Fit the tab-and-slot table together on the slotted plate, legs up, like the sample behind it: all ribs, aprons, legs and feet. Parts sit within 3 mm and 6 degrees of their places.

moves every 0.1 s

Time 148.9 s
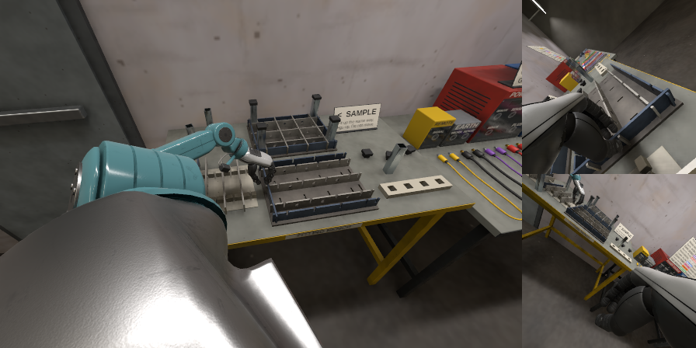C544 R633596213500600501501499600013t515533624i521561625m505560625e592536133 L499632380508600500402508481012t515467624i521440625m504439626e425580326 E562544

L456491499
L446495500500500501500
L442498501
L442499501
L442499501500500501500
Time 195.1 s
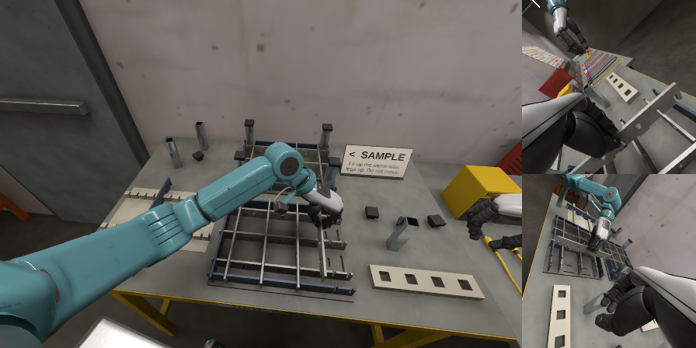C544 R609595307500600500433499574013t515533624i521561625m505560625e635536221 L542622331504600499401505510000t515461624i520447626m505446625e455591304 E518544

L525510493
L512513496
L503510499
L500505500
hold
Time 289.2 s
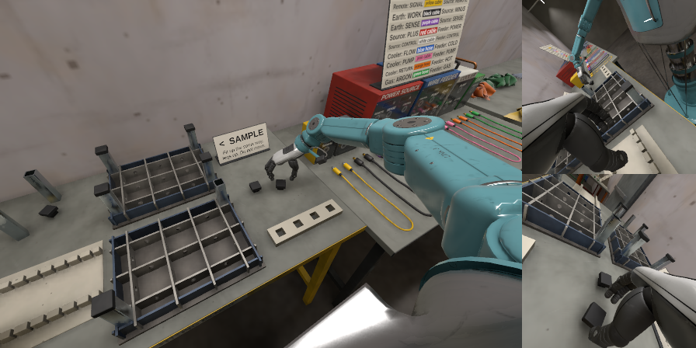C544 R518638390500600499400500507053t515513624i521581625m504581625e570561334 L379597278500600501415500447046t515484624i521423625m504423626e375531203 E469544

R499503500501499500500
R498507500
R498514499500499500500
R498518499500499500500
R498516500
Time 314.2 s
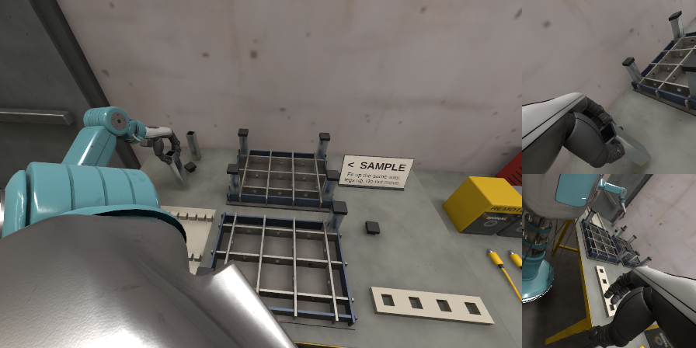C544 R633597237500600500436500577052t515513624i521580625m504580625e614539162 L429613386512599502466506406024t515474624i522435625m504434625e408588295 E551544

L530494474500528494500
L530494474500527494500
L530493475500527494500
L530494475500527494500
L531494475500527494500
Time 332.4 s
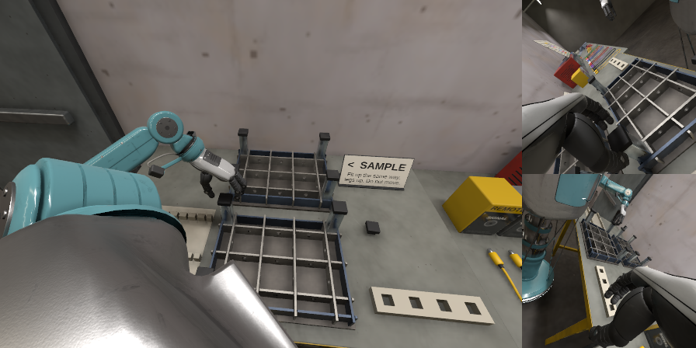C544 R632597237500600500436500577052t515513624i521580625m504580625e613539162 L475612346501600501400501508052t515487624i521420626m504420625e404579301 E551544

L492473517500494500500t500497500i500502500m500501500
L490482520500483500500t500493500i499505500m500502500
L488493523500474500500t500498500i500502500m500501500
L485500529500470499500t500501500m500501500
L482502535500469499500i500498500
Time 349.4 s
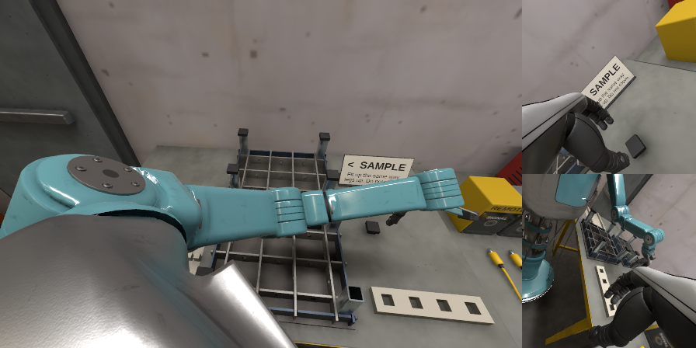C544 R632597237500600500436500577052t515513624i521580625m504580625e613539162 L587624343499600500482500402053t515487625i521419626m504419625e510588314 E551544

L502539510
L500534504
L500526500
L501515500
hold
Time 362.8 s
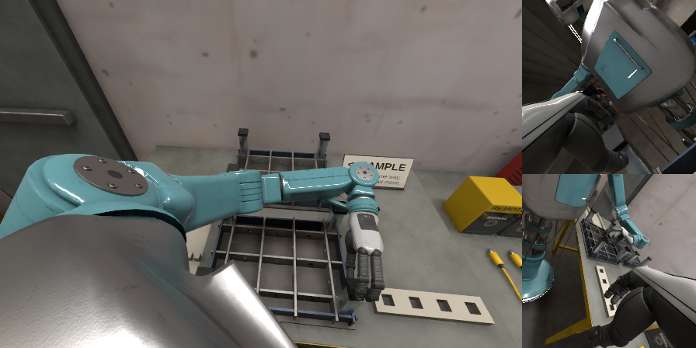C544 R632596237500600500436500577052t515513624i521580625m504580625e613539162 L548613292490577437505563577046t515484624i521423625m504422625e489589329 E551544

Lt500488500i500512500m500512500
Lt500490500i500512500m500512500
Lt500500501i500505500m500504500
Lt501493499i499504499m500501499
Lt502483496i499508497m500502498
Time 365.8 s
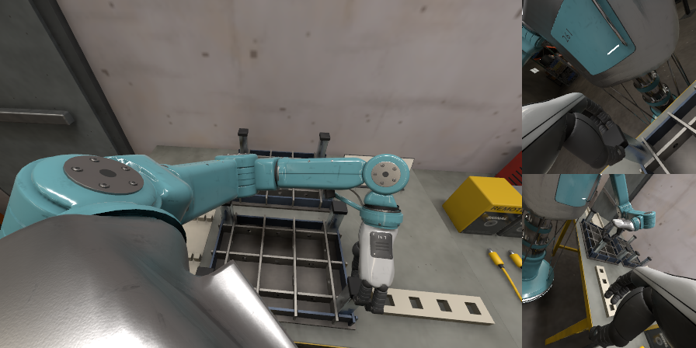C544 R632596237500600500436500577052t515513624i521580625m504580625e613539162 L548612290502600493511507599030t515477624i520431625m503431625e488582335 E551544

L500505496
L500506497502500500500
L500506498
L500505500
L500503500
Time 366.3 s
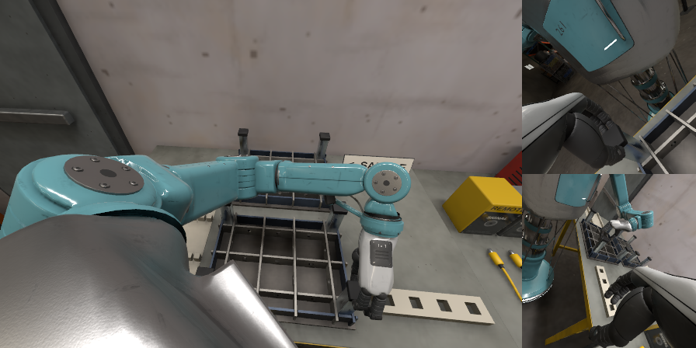C544 R632596237500600500436500577052t515513624i521580625m504580625e614539162 L548615289502600496511504599030t515477624i520432625m503431625e488583335 E551544

hold
hold
Lt500488497i500508498m501504499
Lt501500500i500500501m500501500
Lt500501500i500499500m500499500
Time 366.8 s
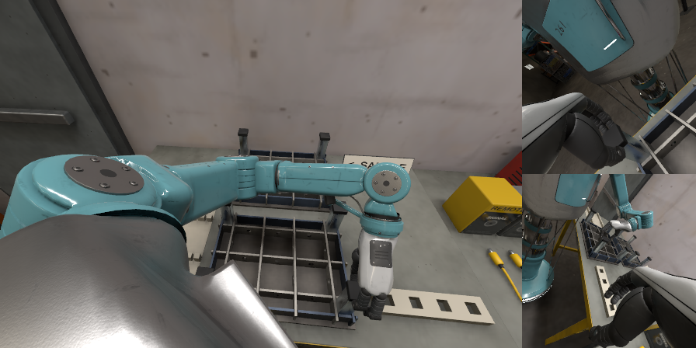C544 R632596237500600500436500577052t515513624i521580625m504580625e614539162 L548615289502600496511504599033t515478624i520430626m504430626e488583335 E551544

L500501500t500501500i500499500m500498500
Lt499501500i500498500m500498500
Lt500502500i500497500m500497500
Lt500508500i500491500m500492500
Lt500508500m500492500
hold
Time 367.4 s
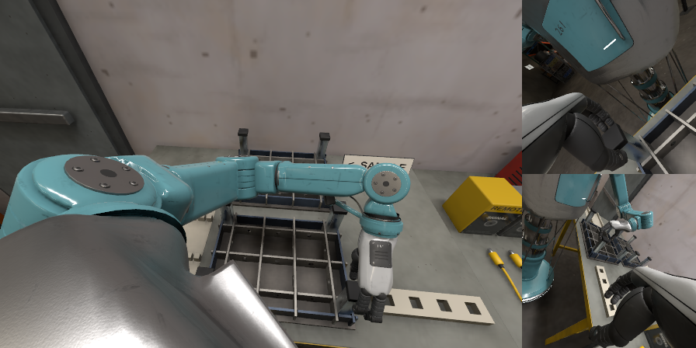C544 R632596237500600500436500577052t515513624i521580625m504580625e613539162 L548615289502600496511504599048t515485624i520422626m504422626e488583335 E551544

Lt500502500
hold
Li501499500
L500497500
L500492501
L499486507500498500500
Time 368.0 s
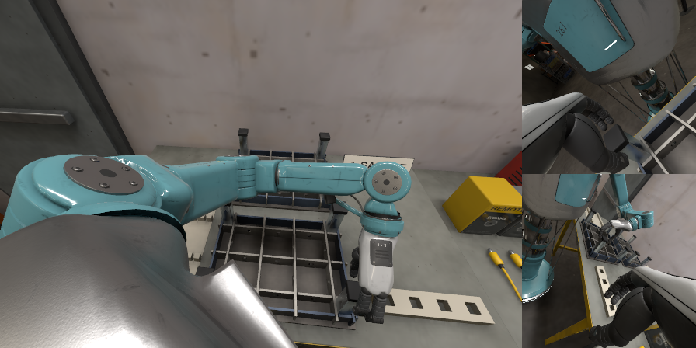C544 R632596237500600500436500577052t515513624i521580625m504580625e613539162 L548614289502600496511504599052t515487624i521420626m504420626e488583335 E551544

L497481517500495500500
L494481529500490500500
L492486541501486501500
L490490549501484501500
L490491552501483501500
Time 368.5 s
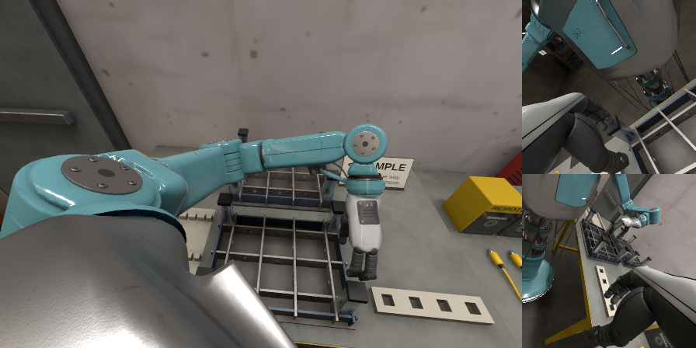C544 R632596237500600500436500577052t515513624i521580625m504580625e613539162 L544605305502600497492503600052t515487624i521420626m504420626e479577342 E551544

L490491551501483501500e471484514
L491491551501483501500
L491491551501483501500
L490491551501483501500
L490491552501483500500
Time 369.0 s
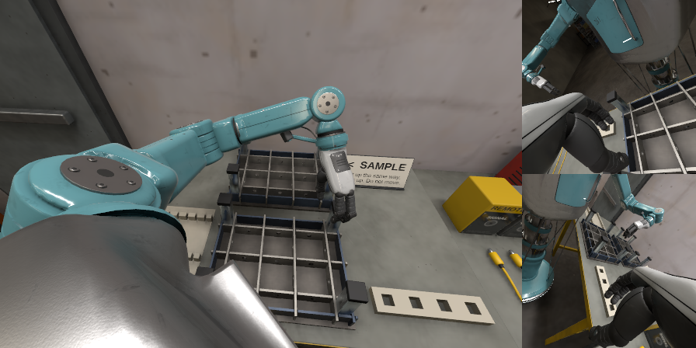C544 R632596237500600500436500577052t515513624i521580625m504580625e613539162 L539601332501600498462502592052t515487624i521420626m504420626e465570347 E551544

L490491552501483500500
L491491548501484501500
L492492543501486501500
L494494534501489501500
L496497523501493501500
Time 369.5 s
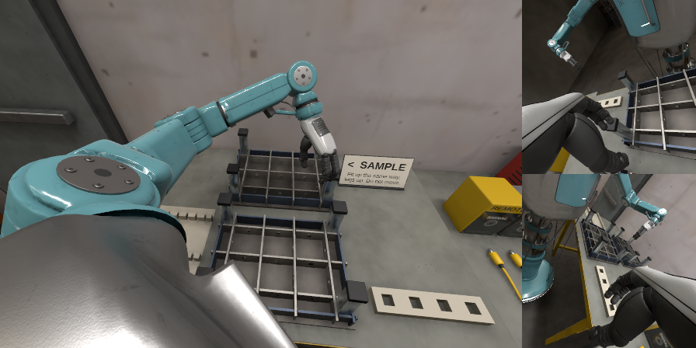C544 R632596237500600500436500577052t515513624i521580625m504580625e613539162 L534596355500600499439501579052t515487624i521420626m504420626e460565349 E551544

L498498513501496500500
L499500505501498500500
hold
hold
hold
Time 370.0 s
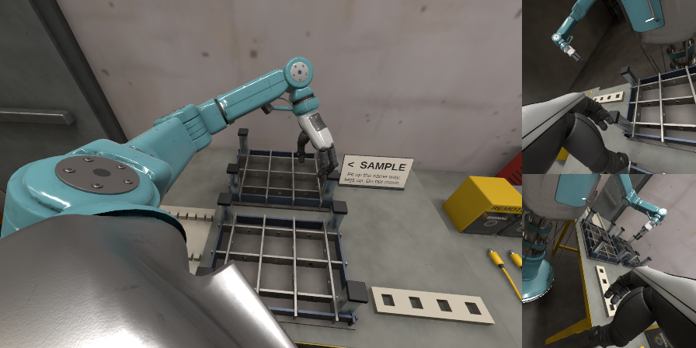C544 R632596237500600500436500577052t515513624i521580625m504580625e613539162 L533596359500600500436500577052t515487624i521420626m504420626e460564349 E551544

hold
hold
hold
hold
hold
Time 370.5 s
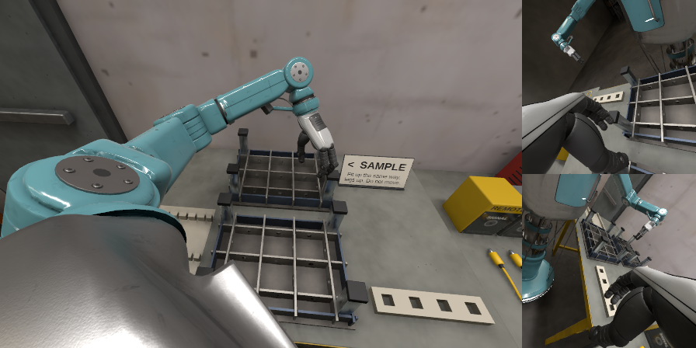C544 R632596237500600500436500577052t515513624i521580625m504580625e613539162 L533596359500600500436500577052t515487624i521420626m504420626e460564349 E551544

hold
hold
hold
hold
hold
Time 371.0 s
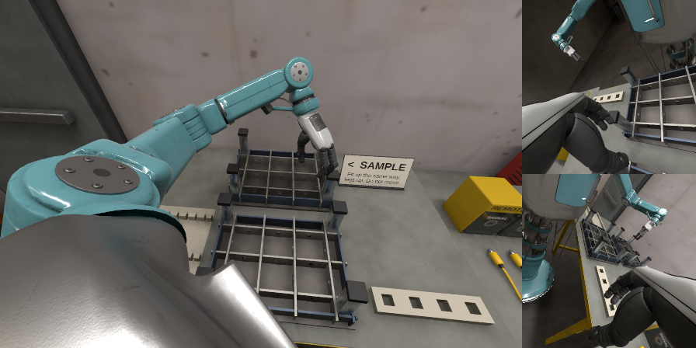C544 R632596237500600500436500577052t515513624i521580625m504580625e613539162 L533596359500600500436500577052t515487624i521420626m504420626e460564349 E551544

done
